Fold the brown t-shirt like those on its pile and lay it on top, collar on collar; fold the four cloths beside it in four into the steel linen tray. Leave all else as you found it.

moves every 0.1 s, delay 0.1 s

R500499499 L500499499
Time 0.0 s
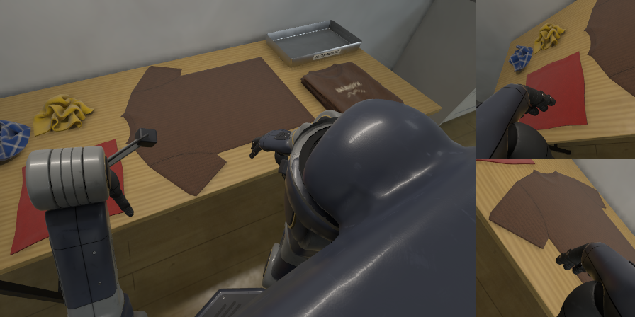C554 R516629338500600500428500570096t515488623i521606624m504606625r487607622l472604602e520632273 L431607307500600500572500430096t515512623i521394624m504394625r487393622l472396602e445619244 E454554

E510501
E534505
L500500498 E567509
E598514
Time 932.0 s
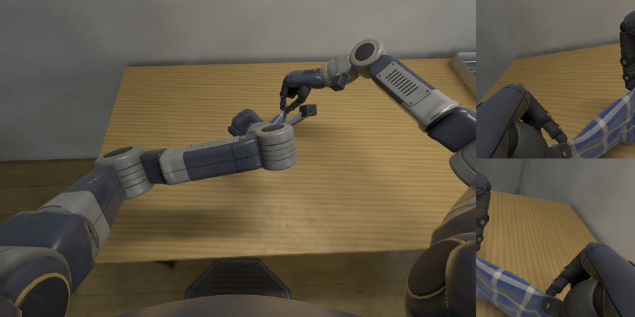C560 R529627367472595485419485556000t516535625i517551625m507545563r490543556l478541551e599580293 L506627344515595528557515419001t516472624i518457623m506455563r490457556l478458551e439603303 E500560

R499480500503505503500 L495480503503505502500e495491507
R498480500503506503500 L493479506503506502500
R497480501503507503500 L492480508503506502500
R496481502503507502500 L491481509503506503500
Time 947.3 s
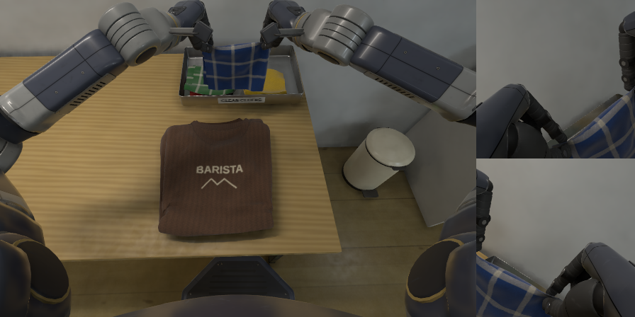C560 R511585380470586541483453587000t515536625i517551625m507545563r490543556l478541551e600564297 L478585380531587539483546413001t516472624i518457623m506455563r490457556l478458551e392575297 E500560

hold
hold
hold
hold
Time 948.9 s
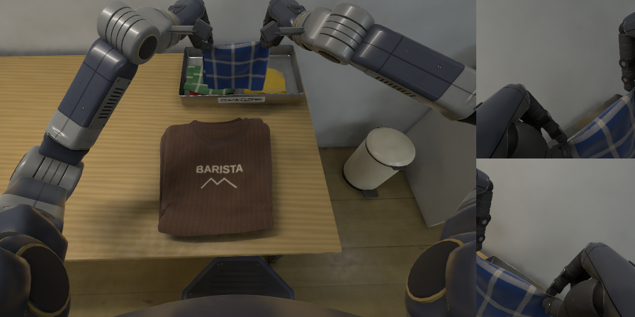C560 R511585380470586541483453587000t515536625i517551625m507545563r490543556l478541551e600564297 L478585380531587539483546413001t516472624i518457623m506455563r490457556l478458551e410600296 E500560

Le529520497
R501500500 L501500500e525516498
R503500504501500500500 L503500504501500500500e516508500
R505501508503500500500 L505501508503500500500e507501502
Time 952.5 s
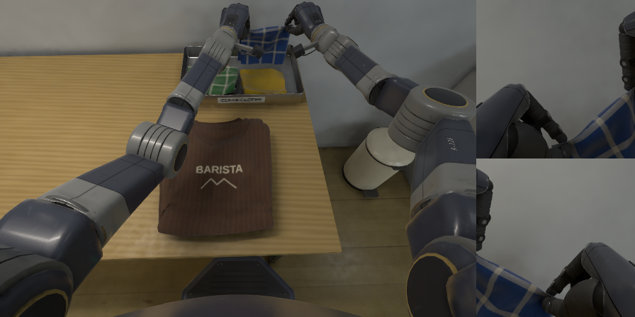C560 R536609435467565568480424562000t515537625i517551626m507545563r490543556l478541551e574576311 L502609433528565570485575436001t516472624i518457623m506455563r490457556l478458551e457594307 E500560

R499498497 L498498497
L497498497
R499498497
hold
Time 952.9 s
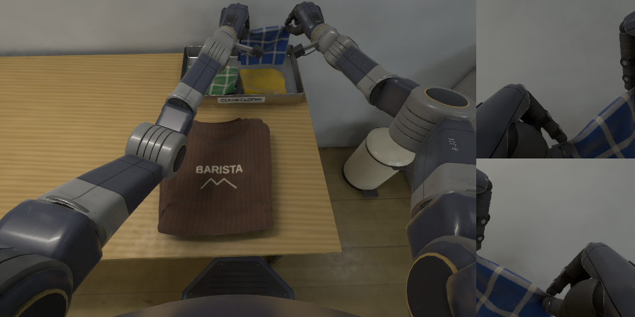C560 R535608434467565568480424562000t515537625i517551626m507545563r490543556l478541551e575576311 L502609433528566570485575436001t516472624i518457623m506455563r490457556l478458551e456594307 E500560

L499498498
hold
hold
hold
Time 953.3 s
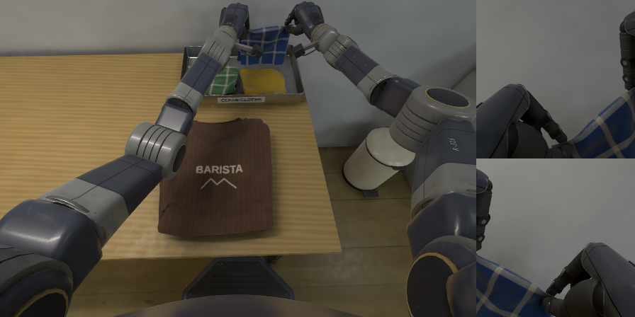C560 R535608434467565568480424562000t515537625i517551626m507545563r490543556l478541551e575576310 L502609433528566570485575436001t516472624i518457623m506455563r490457556l478458551e456594307 E500560

hold
hold
hold
R500501498 L499501497
R501503497 L500503497
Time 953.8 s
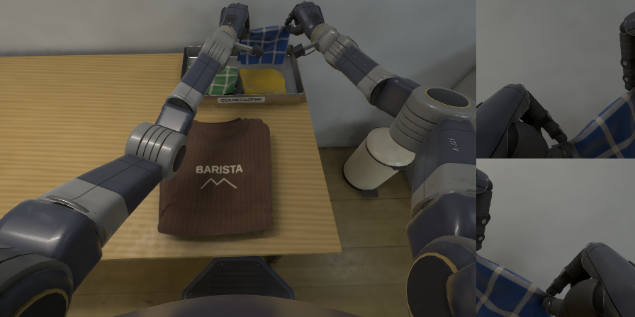C560 R536608434467565569480424562000t515537625i517551626m507545563r490543556l478541551e575576311 L502608433528565570485575436001t516472624i518457623m506455563r490457556l478458551e456594307 E500560

R501505495499500500500 L502505496499500500500
R502506494 L502506494
R502507493499500500500 L501507493499500500500
R501507491 L500507492498500499500
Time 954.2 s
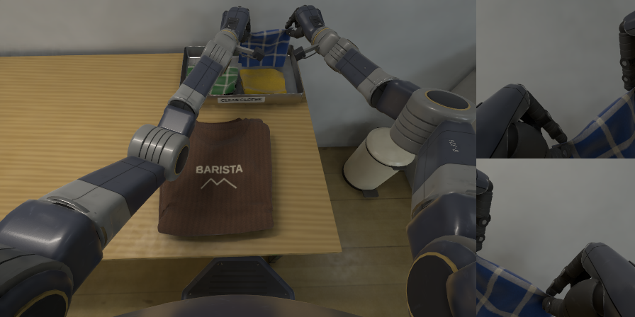C560 R537611433467566568480425563000t515537625i517551626m507545563r490543556l478541551e576578309 L503612432528566570485574435001t516472624i518457623m506455563r490457556l478458551e458596306 E500560

R500506490498500499500 L498506491
R499505488 L497505489498501500500
R499504488498501500500 L498504488498501500500
R498505487498501500500 L499504488498501500500
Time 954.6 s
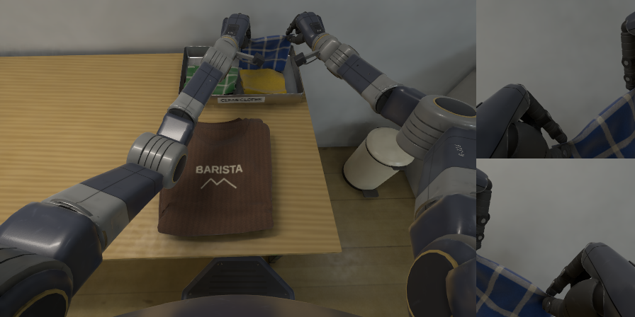C560 R537615429468567566480427565000t515537625i517551626m507545563r490543556l478541551e580580306 L503615428529568567485573433001t516472624i518457623m506455563r490457556l478458551e453600304 E500560

R498505487498500500500 L500505488498501500500
R499505488498500500500 L499505489498500500500
R499504488498500500500 L499505489498500500500
R499504488498500500500 L500505489498501500500
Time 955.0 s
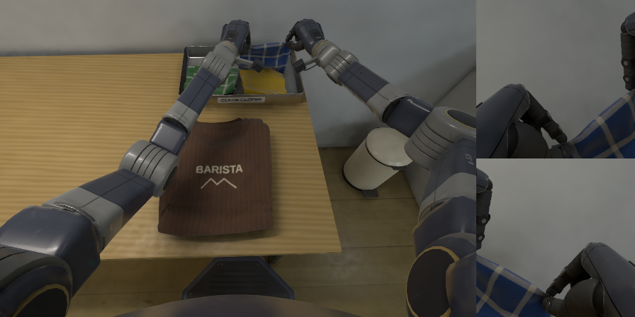C560 R537617425468570564480429567000t515537625i517551626m507545563r490543556l478541551e585583303 L503617424529570565485570431001t516472624i518457623m506455563r490457556l478458551e450604301 E500560

R499504489498500500500 L499504489498501500500
R498504490498500500500 L499504490498500500500
R499503492 L500503492
R499501494499500500500 L500501494499500500500
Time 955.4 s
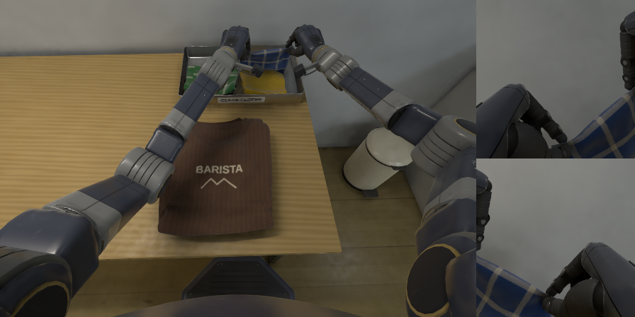C560 R537619421468571562481431569000t515537625i517551626m507545563r490543556l478541551e587585300 L503619420529572563484568429001t516472624i518457623m506455563r490457556l478458551e448607299 E500560

R500500496
hold
hold
L499499499
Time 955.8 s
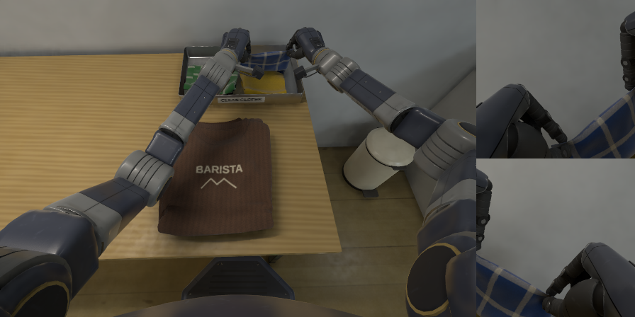C560 R537620420468572562481431570000t515537625i517551626m507545563r490543556l478541551e588585300 L503620419529573562484568428001t516472624i518457623m506455563r490457556l478458551e447607299 E500560

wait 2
R499499499
L499500499
hold
R499500499 L500499499
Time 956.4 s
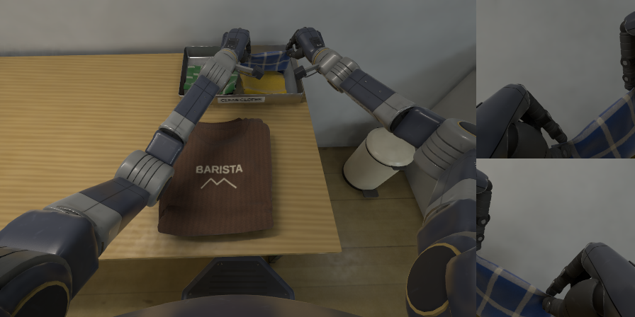C560 R537620420468572562481431570000t515537625i517551626m507545563r490543556l478541551e588585300 L503620419529573562484568428001t516472624i518457623m506455563r490457556l478458551e448607299 E500560

hold
R499499499
L499499499
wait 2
R499500497 L499500497
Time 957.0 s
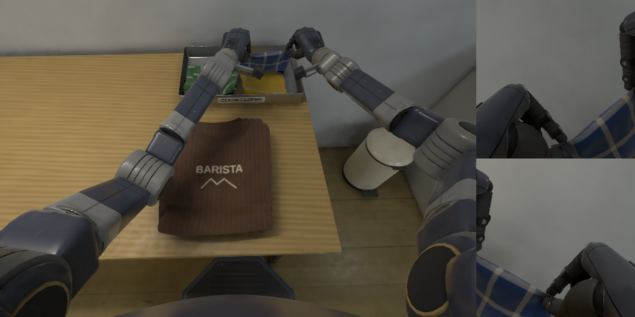C560 R537620420468572562481431570000t515537625i517551626m507545563r490543556l478541551e587584300 L503620419529573562484568428001t516472624i518457623m506455563r490457556l478458551e448607299 E500560

R499501495499501499500 L499501495499500500500e494499502
R499502493497501499500 L499502493498500500500e492499502
R499503490497500500500 L499502491497500499500e494501500
R499505489496499500500 L499505489496500499500t501483495e495502498
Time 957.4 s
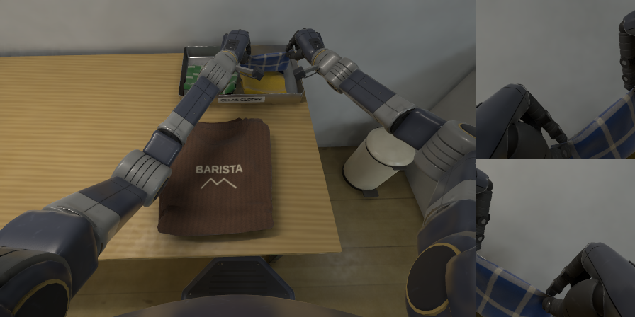C560 R537621418469574560481433572000t515537625i517551626m507545563r490543556l478541551e589585299 L503621417529574561484566427001t516472624i518457623m506455563r490457556l478458551e445608299 E500560

R499506488495500500500 L499506488495500500500e494503498
R499505488495500500500 L499507488495500500500
R498507487495500500500 L499507488494501500500
R499507488494500500500 L499506488494500500500
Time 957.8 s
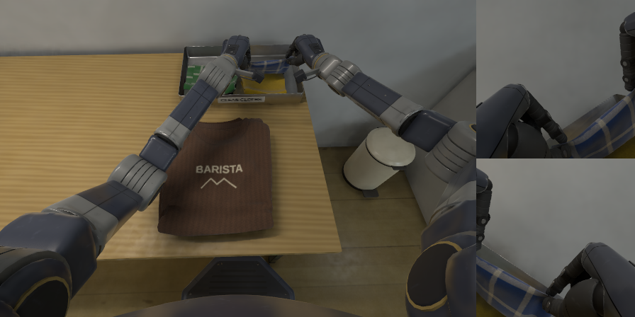C560 R536624413469577555481438576000t515537625i517551626m507545563r490543556l478541551e592583297 L503624412530578555485561422001t516472624i518457623m506455563r490457556l478458551e442609297 E500560

R498508488493499500500 L499507488493500500500
R499507489492500500500 L500509489492500500500
R499507489492500499500 L499508490492500500500
R498508489492500499500 L499508489492500499500
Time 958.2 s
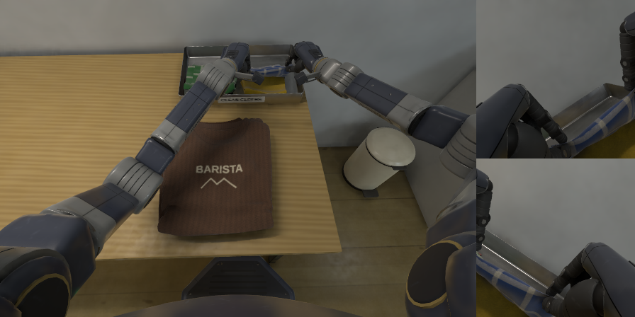C560 R536628408469583546481447582000t515537625i517551626m507545563r490543556l478541551e594575299 L503628408529584546485552416001t516472624i518457623m506455563r490457556l478458551e441610297 E500560

R499508489491500500500 L499508489492500499500
R499508490491500500500 L500507490491500500500
R499507491492500500500 L499507492491501500500
R498506492493500500500 L499506493493501500500
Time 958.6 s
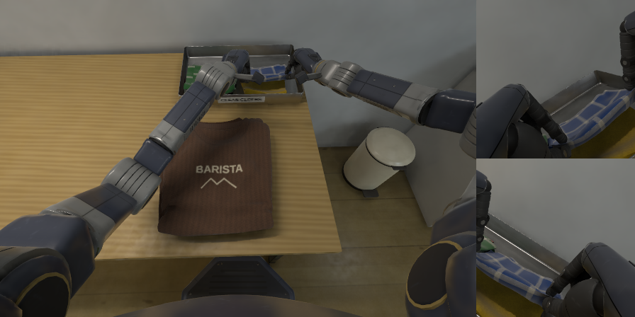C560 R536632404469588535481458589000t515537625i517551626m507545563r490543556l478541551e593564303 L503632403530589535485541410000t516472624i518457623m506455563r490457556l478458551e440609297 E500560

R499504494494500499500 L499505494495500500500
L500502496497500500500
R500500498499500500500
hold
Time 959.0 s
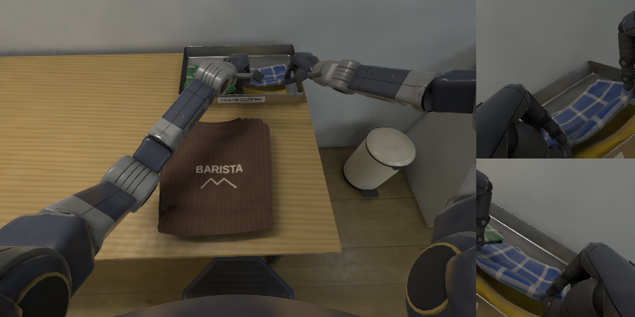C560 R536634402469590529481464591000t515537625i517551626m507545563r490543556l478541551e591558305 L503634401530591529484535408001t516472624i518457623m506455563r490457556l478458551e440609297 E500560

R499499498
hold
R499500498499500500500 L499500498
R499502497 L499501497499500500500
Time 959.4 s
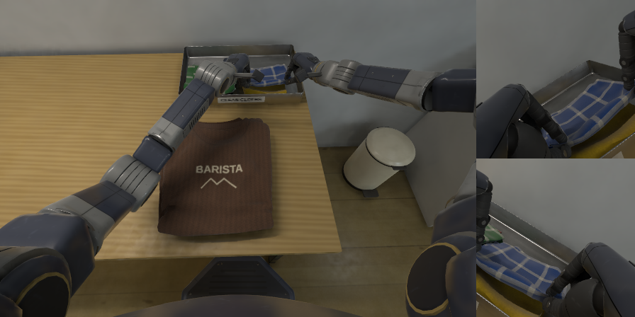C560 R536634402469591529481464591000t515537625i517551626m507545563r490543556l478541551e590557305 L503634401530591529484535408001t516472624i518457623m506455563r490457556l478458551e440609297 E500560

R499503496499500500500 L499503497498500500500
R500504495498500500500 L499503497
R499503496 L499503496499500500500
R499503496499500499500 L499503496498500500500
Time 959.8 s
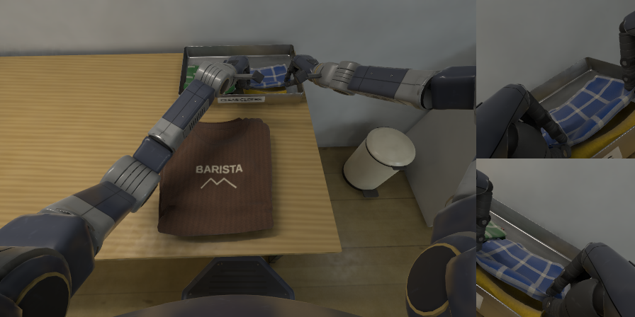C560 R536636401469591527481466592000t515537625i517551626m507545563r490543556l478541551e590556306 L503636400530592527484533407001t516472624i518457623m506455563r490457556l478458551e440609297 E500560

R499502497 L499503497
hold
hold
hold
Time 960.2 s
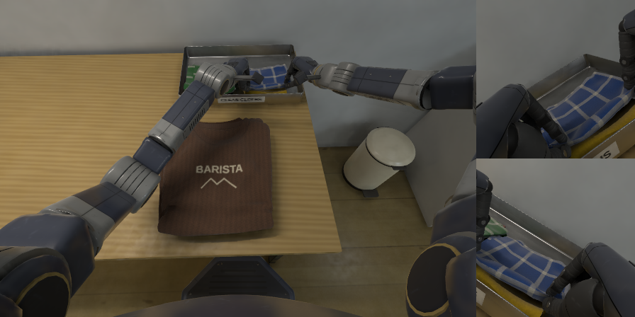C560 R536636401469592526480467592000t515537625i517551626m507545563r490543556l478541551e589556306 L503637400530592526484531406001t516472624i518457623m506455563r490457556l478458551e440609297 E500560

Rt501510497i502489496m500500501 L500498498i502512494
R499498498t500503498i500499499m500499503r500500502l500500501 Lt500491498i500501499m500500503r500501502l501501502
Rt500489499i498515501m500498507r500498506l501499503 L499498499t499503500i497479504m500500506r500501503l501503504
R500498498t500482499i498524500m500499508r500498508l500498505 L499497499t499511500i497469502m500501510r500501506l500502505
R499497498t500481500i498524500m500498505 Lt500514501i498469501m500501508r500501505l500501504
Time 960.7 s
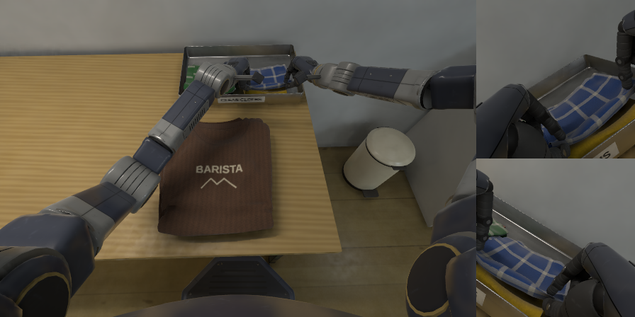C560 R536636401469592526480467592009t515528624i516563626m507543570r490541562l479540554e590556306 L503636400530592526484531406010t515473624i516440626m507456569r490458559l479460554e440609297 E500560

R499497498t500489500i500514499m500499503r500499504 Lt500510500i499483499m500502504
Rm500500502r500500502l500500502 L499498499t500504500m500500502r500500502l500500502
R500498498m500501503 L499497498r500500502
Rr500500501l501500502 Ll500500502
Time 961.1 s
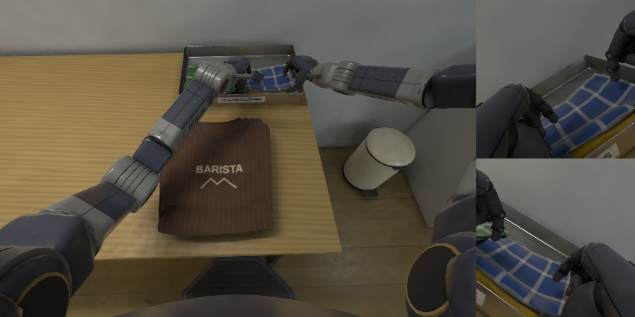C560 R536635400469592526480467592027t515518624i515577625m507543573r490541566l478539557e590555306 L503635399530592526484531406028t515483624i515423625m507457574r490459563l478460557e440609297 E500560

R499498498l501500502 L499498499r500500502
R499498499 L500498499
R499497499 L500497499r500500502l501500501
Lr500501501
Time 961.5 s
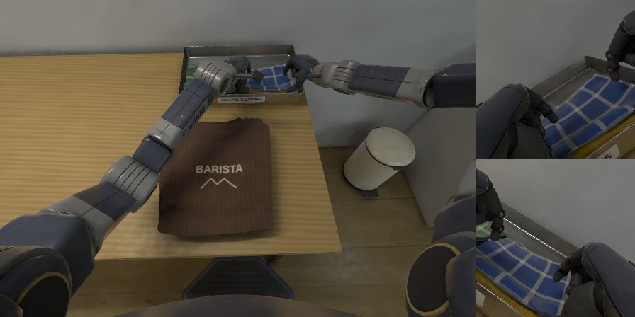C560 R536635400469592526480467592027t515517624i515577625m507543575r490540566l479539559e590555306 L503635399530592526484531406029t515483624i515423625m507456574r490459565l478460559e440609297 E500560

R499498498 L499497499l501501501
hold
R499498498 L499498498
hold
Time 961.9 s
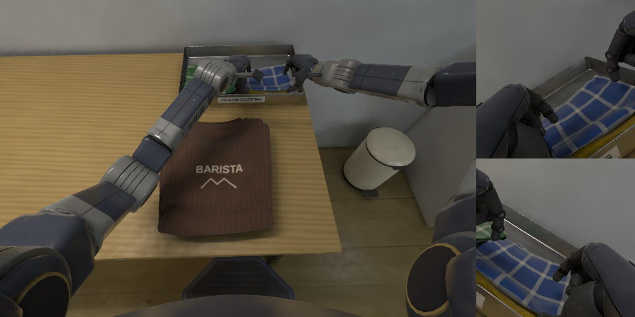C560 R536634400469592526480467592027t515517624i515577625m507543575r490540566l479539559e590554306 L503634399530592526484531406029t515483624i515423625m507456574r490460566l479461560e440609297 E500560

hold
L499499499
hold
R500498498 L499498499
R500495497501500500500 L499495497500500499500
R500490495503500500500 L498490495500501498500
R500484493504500499500 L496485492500502498500
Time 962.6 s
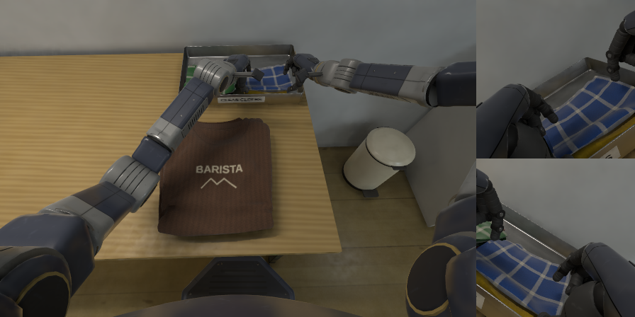C560 R537633400469591527481466592027t515517624i515577625m507543575r490540566l479539559e593556304 L503633399531592526484531406029t515483624i515423625m507456574r490460566l479461560e439610297 E500560

R502479492505500499500 L495480491500502499500
R504475491507500499500 L492476490500502499500
R506475491507500500500 L490475491e490497501
R504483495 L493484494
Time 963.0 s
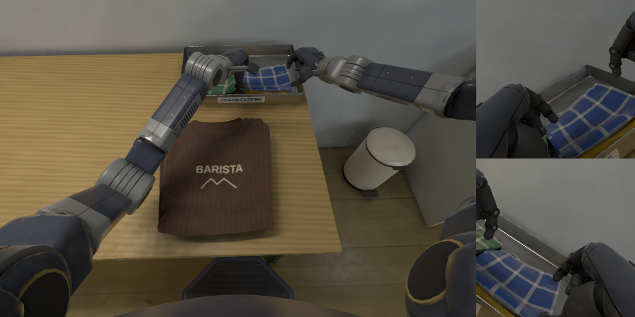C560 R538623397471589535480458589027t515517624i516577625m507543575r490540566l479539559e601561295 L500624395533591525482532407029t515483624i515423625m507456574r490460566l479461560e435610296 E500560

R500494498501500500500
hold
hold
hold
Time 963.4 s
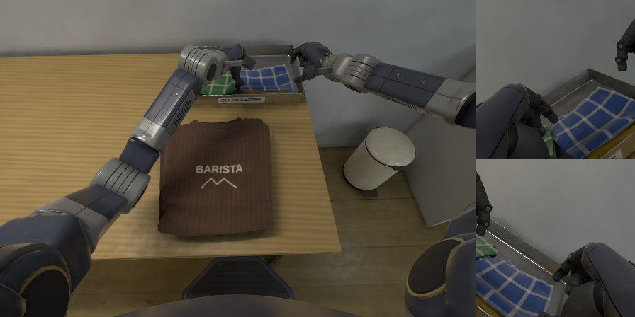C560 R539621397471588537480457588027t515517624i516577625m507543575r490540566l479539559e602561295 L499622395533591525482532407029t515483624i515423625m507456574r490460566l479461560e435610296 E500560

hold
R503491495503500500500t500491500i499508500 L493490494500501499500t500509500i500491500
R506482492505500500500t500483500i499517500 L487481491t500517500i500483500
R508481491505500500500t500476500i500524500 L483479490t500521501i500480501
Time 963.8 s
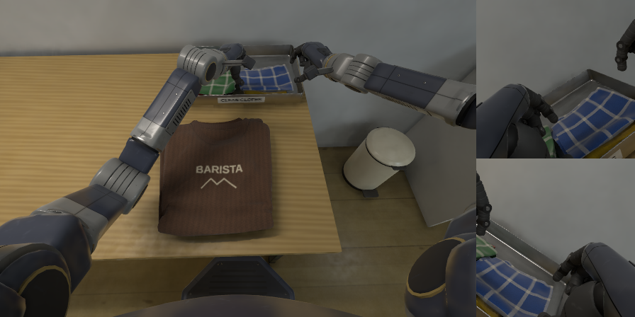C560 R540619396470587539480454587034t515513624i515581625m507543575r490540566l479539559e605562291 L497619393534591524482532407035t515487624i515418625m507456574r490460566l479461560e433610295 E500560

R507483491t500478499i500520499 L483482489499500500500t500521499i500480498
R507486492501500500500i501512498 L482484490
R507486492501500500500 L481484491
R507487491502500500500 L480485491499501500500
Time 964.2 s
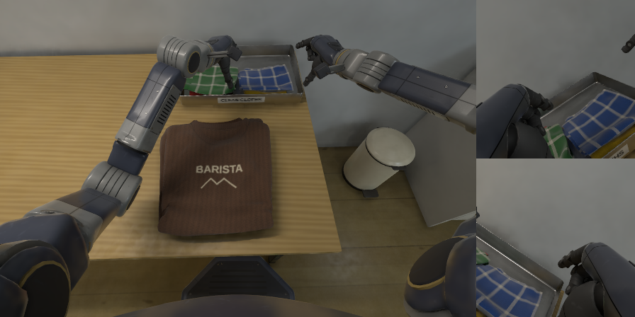C560 R543612393471586542480451585070t515489623i515605624m507543575r490540566l479539559e608560287 L490612390534591524482531407068t515511624i515399625m507456574r490460566l479461560e429610294 E500560

R507486491 L479485490
R506487492501500500500 L478484490499500500500
R506488492501500500500 L477485490
R507488492501500500500 L476487491499500500500
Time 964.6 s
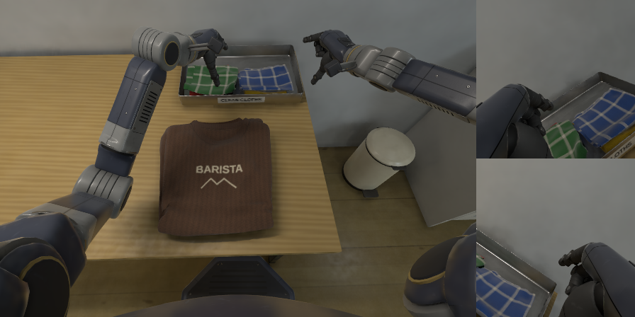C560 R547606390471585544480449584071t515488623i515606624m507543575r490540566l479539559e611556283 L481605386534591523482530406069t515512623i515399625m507456574r490460566l479461560e425610293 E500560

R507489491501500500500 L474488491
R507490491502500500500 L473488491499500500500e486496498
R507491491 L472489491
R507492491501500500500 L471490491499500500500
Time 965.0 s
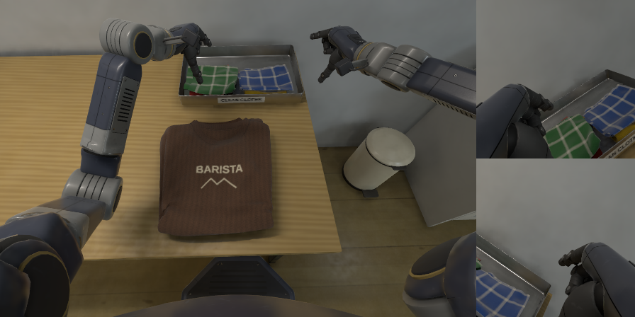C560 R550602386471584546480447583071t515488623i515606624m507543575r490540566l479539559e614554278 L470600382534591522482529406069t515512623i515399625m507456574r490460566l479461560e419610291 E500560

R507493491501500500500 L470492491
R507494492 L469493491499501500500
R507495492501499500500 L468494491
R507496492 L469495492499500500500
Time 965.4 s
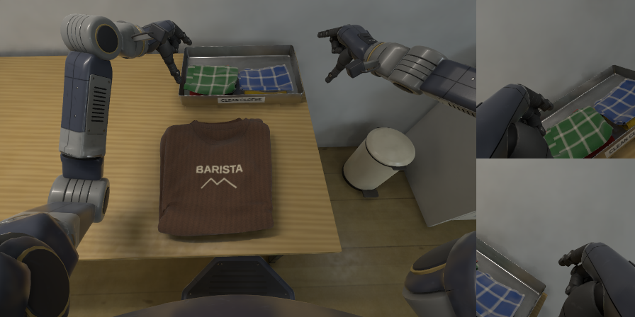C560 R553599383471583547480446582071t515488623i515606624m507543575r490540566l479539559e616551274 L457597379534592520481528406069t515512623i515399625m507456574r490460566l479461560e415610289 E500560

R506497492501500500500 L472497493
R504498494 L477498494499500500500
R504499496501500500500 L484499495
R502500497 L491499497
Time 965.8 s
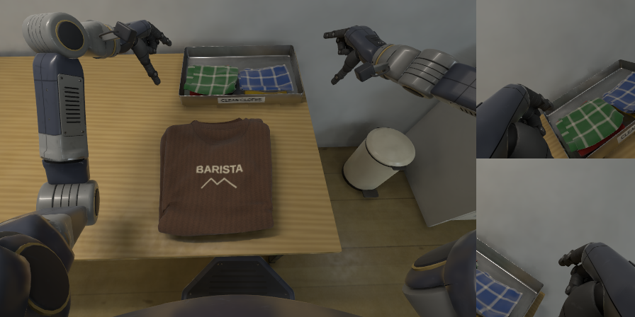C560 R556598381470582548480445581071t515488623i515606624m507543575r490540566l479539559e617551271 L446596376534592519481527405069t515512623i515399625m507456574r490460566l479461560e412610287 E500560

hold
hold
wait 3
L500500500
hold
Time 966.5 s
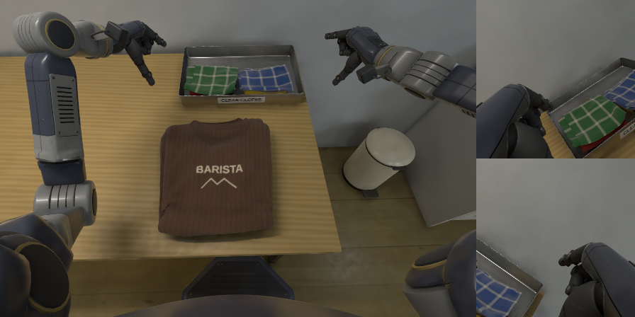C560 R556598380470582549480445581071t515488623i515606624m507543575r490540566l479539559e617552270 L444596376534592519481527405069t515512623i515399625m507456574r490460566l479461560e411610287 E500560

L500500499
hold
hold
hold
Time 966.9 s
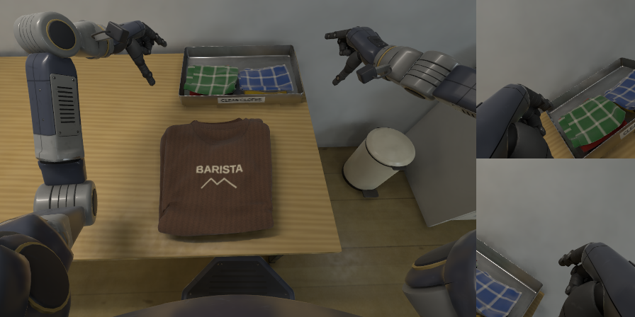C560 R556598380470582548480445581071t515488623i515606624m507543575r490540566l479539559e617552270 L444596376534592519481527405069t515512623i515399625m507456574r490460566l479461560e411610287 E500560

hold
hold
hold
hold
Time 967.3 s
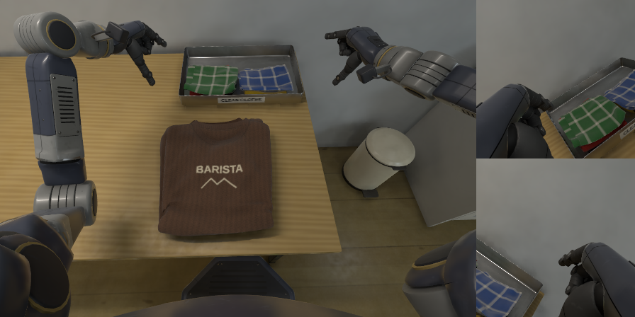C560 R556598380470582548480445581071t515488623i515606624m507543575r490540566l479539559e617552270 L444596376534592519481527405069t515512623i515399625m507456574r490460566l479461560e411610287 E500560

done
